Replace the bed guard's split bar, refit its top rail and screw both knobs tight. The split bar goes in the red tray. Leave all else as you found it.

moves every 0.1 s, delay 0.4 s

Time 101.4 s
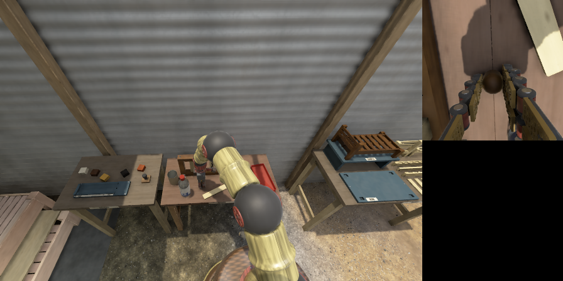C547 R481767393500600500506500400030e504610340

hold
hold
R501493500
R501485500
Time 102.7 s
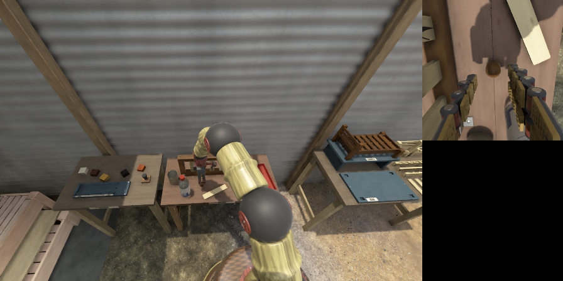C547 R482750392500600501506501400044e507593333

R510453524
R512465535
R512478540
R512490538
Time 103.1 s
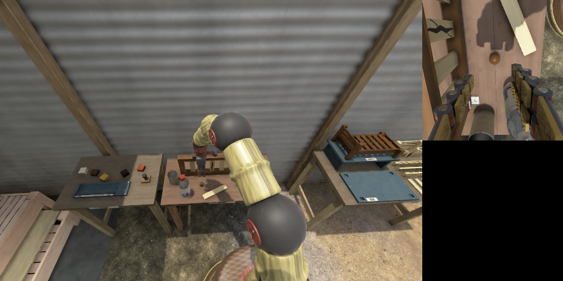C547 R483723394500600501506501400053e511578326

R510495531
R507498520
R504498511
R503498504
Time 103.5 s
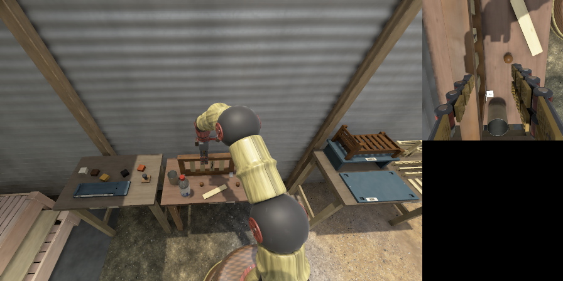C547 R487709407500600500506500400053e515575328

hold
hold
hold
R501503499
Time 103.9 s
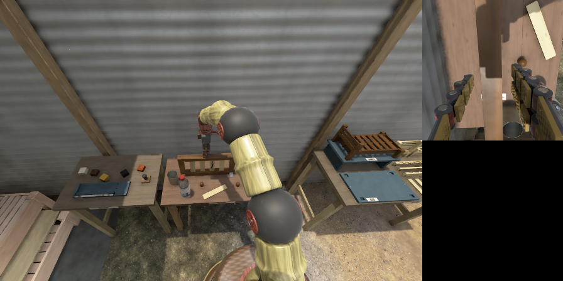C547 R490708416500600500506500400053e516580332

R501507499
R501515499
R502520499
R502522499
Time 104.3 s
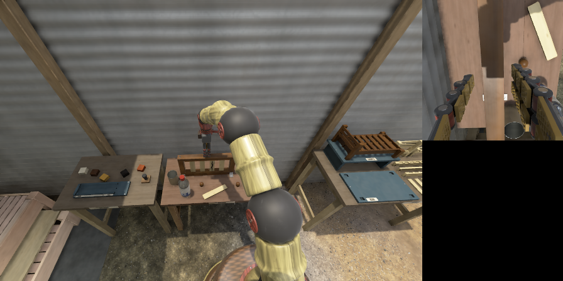C547 R490708417500600500506500400053e516580333

R502518499500500501473
R502513499
R502507499
R501502499
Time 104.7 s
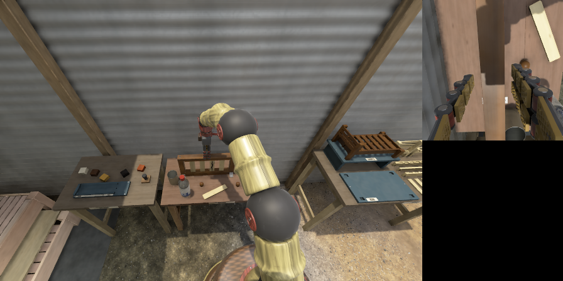C547 R490714417500600500506500400053e515584335

hold
hold
R501498499
hold
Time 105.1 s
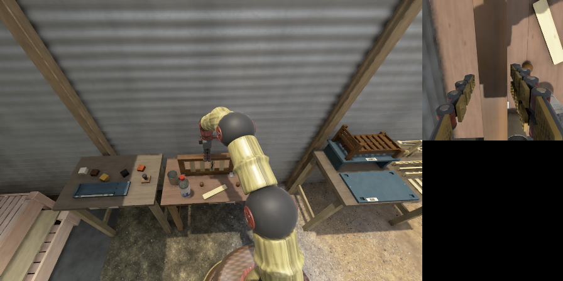C547 R490721417499600500506500400048e515587336

hold
R501493499
R501487499
R501480499
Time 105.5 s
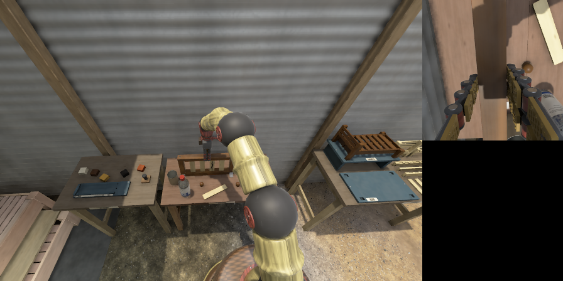C547 R490721417500600500506500400037e515588337

R501474500
R501471501
R501469505
R500476515
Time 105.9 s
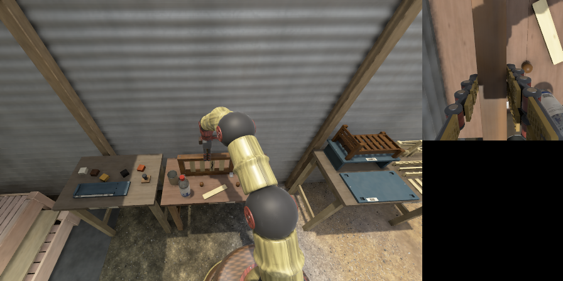C547 R490720416500600500506500400036e516586336

R500486526
R499497536
R499503542
R499514535501500500500
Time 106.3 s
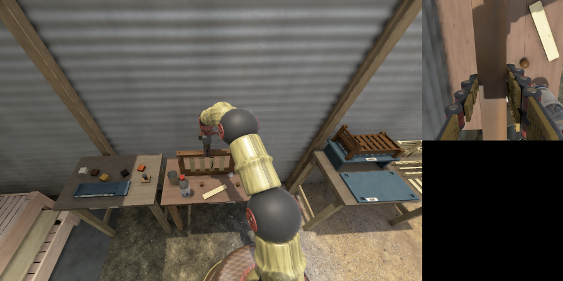C547 R490709418500600500506500400036e516581333

R500526524
R500538512
R500546503
R501552498
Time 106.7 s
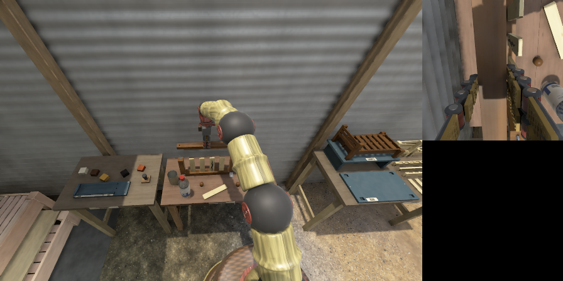C547 R489707432500600499506499400036e516591341

R501554498
R501553499
R501551498
R501544498
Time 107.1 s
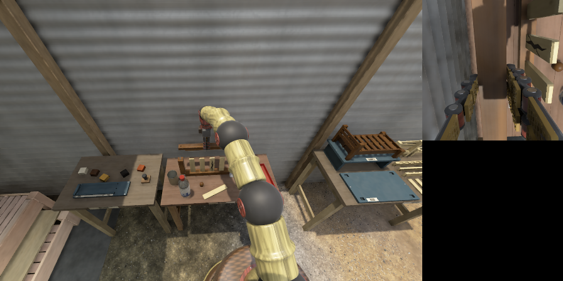C547 R489723439500600499506499400036e515606347

R500537498
R500527498
R501519498
R501513499
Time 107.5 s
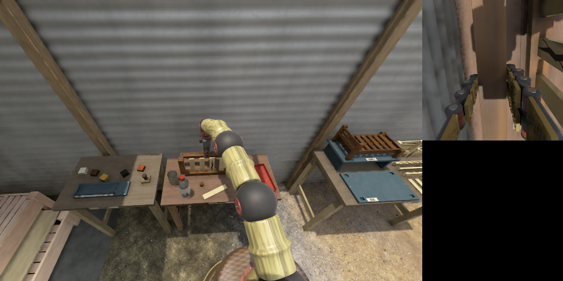C547 R489746439500600499506499400036e514622351

R501511499
R501509499
R501507498
R501502499
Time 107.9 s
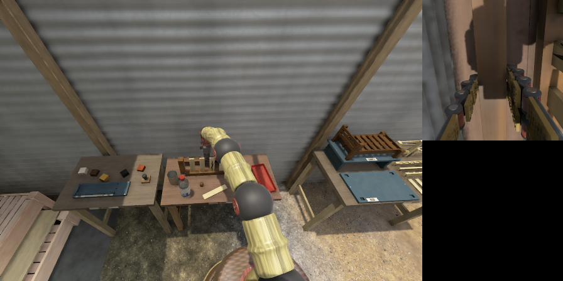C547 R489759438500600500506500400036e513632353

hold
hold
R501498498
hold
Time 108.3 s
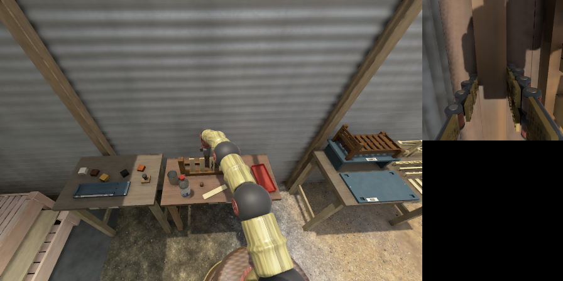C547 R489764439500600500506500400036e513637353

R501499498
R501500499
hold
hold
hold
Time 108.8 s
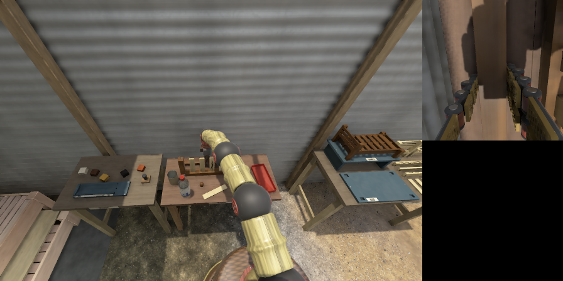C547 R489765439500600500506500400036e513637353

R501501498500500500517
hold
hold
hold
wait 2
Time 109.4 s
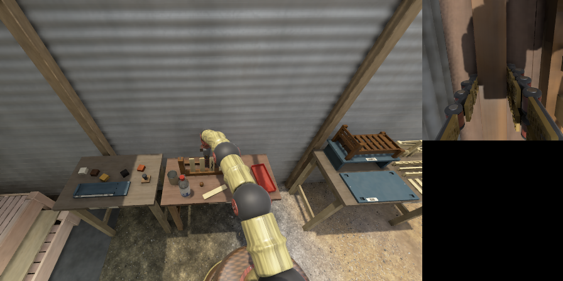C547 R489765439500600500506500400036e513638354

hold
hold
hold
hold
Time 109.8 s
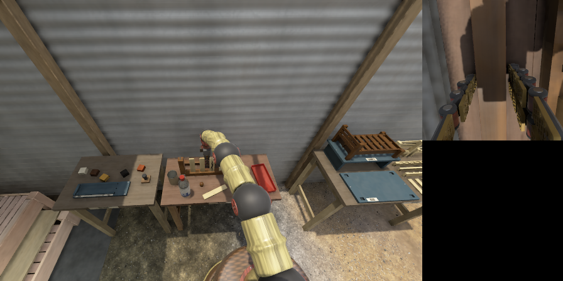C547 R489766439500600500506500400050e513639353

R501493499
R501485498
R501473498501503500500
R500463497500507500500
R497451496500515500500
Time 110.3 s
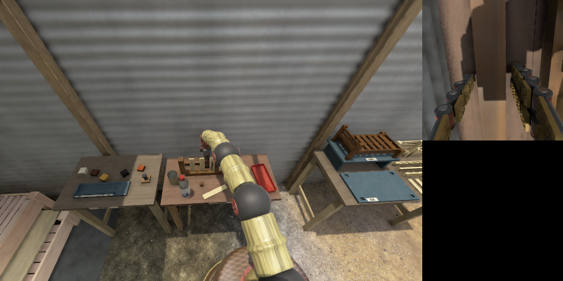C547 R489765439500600500506500400053e513638353

R495445494499524500500
R494442493499530500500
R493443492499532500500
R493443491500532501500
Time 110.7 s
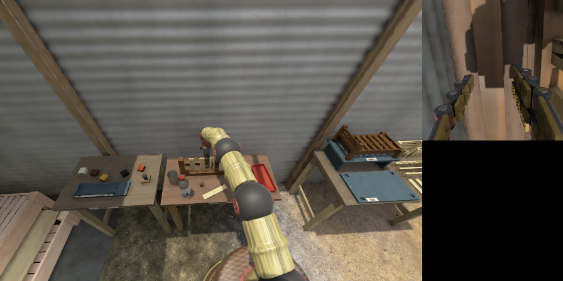C547 R489756438500600501501501400053e513629352

R494444490501532501500
R497450486505531504500
R499460482511529506500
R503475477516523509500
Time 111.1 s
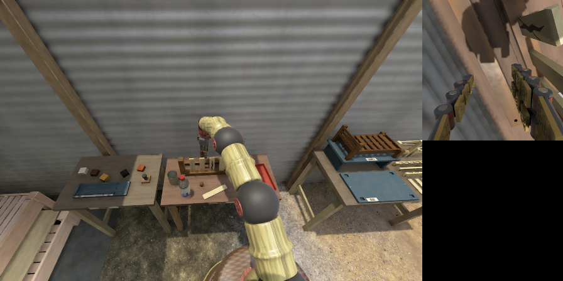C547 R486734436500600501463501407053e512611348

R505487476520516511500
R507496477520511510500
R506500480518508509500
R505502483516506508500
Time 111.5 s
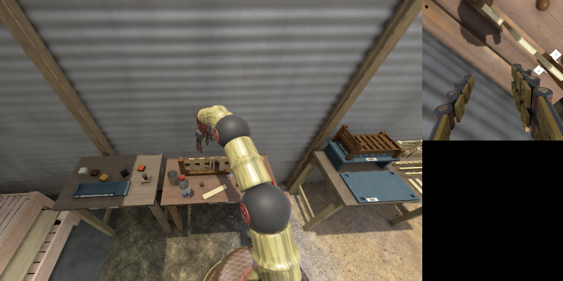C547 R484714431497599510426505433053e514589337

R507503484516505507500
R508502479520505511500
R509503472525507515500
R509506468528507517500
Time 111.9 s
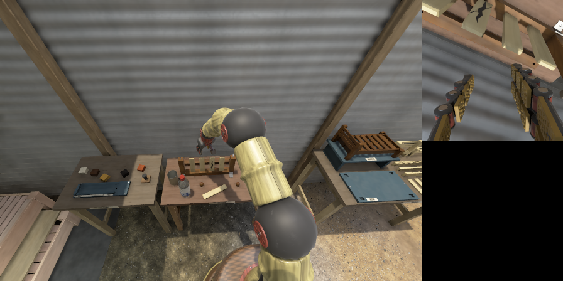C547 R486711423487591539414509450053e518574324

R510508470529506516500
R508517475529504516500
R507525480530502515500
R508534486529503512500
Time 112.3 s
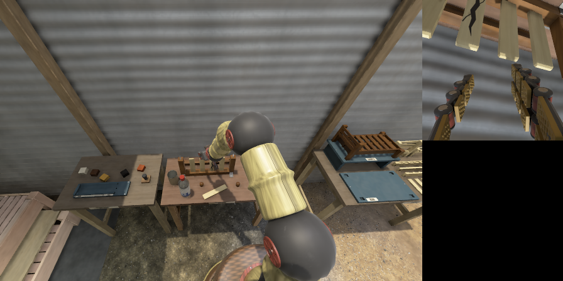C547 R488713414478573564409508460053e520573317

R510538492527507509500
R513535497522511506500
R516527500515515503500
R515515503509515501500
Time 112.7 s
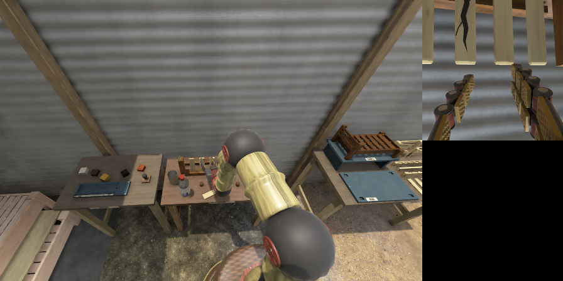C547 R491718405471541587405501468053e518593323

R512508503504512500500
R508504503502508500500
hold
hold
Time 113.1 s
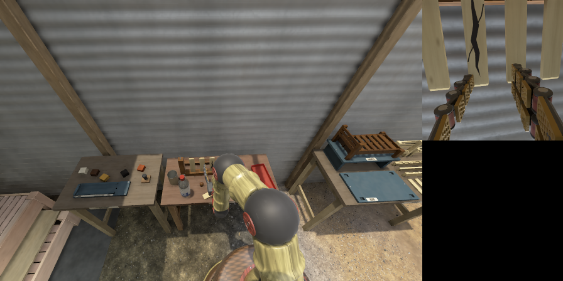C547 R496734402482504598402499482053e511627328

Re507502481
Re507502481
Re506502483
hold
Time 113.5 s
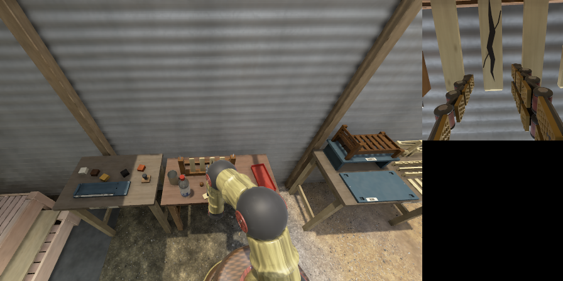C547 R499737404494499600400500494053e507633327

hold
Re507502487
R501498504
R501498510
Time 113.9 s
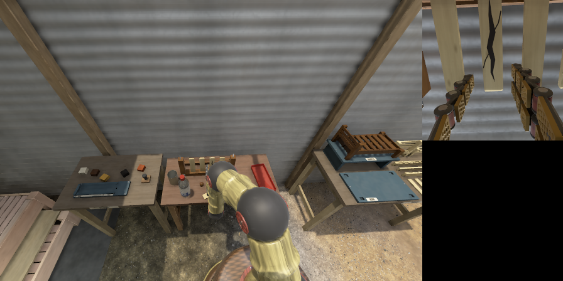C547 R499737404494499600400500494053e507633326

R500499518
R500500522499500500469
R500499518
R500498512
hold
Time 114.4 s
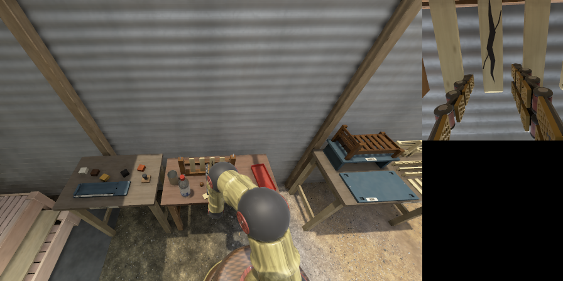C547 R499737406494499600400500494053e508633326

hold
R501498499
hold
Re504506491
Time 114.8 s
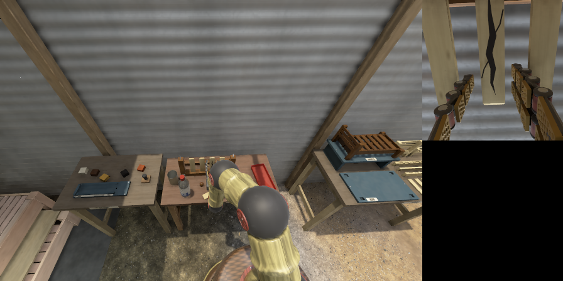C547 R499737413494500600400500494053e510634328

Re505506491
hold
hold
R501495499
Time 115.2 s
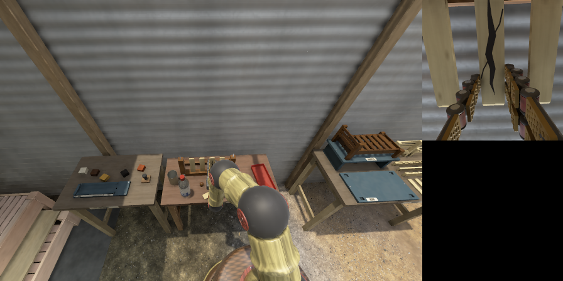C547 R499737414494500600400500494033e510634328

R501491499
R501485499
R501478499
R501472500
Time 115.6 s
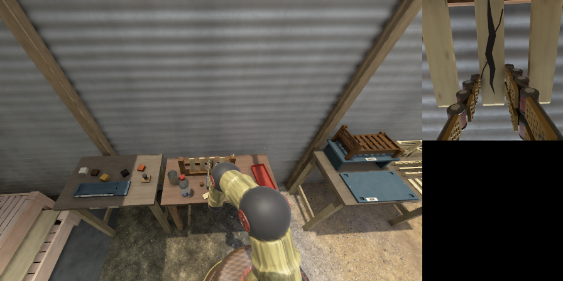C547 R499737414494500600400500494033e510634327

R501470500
R500474501
R500476501
R501491500
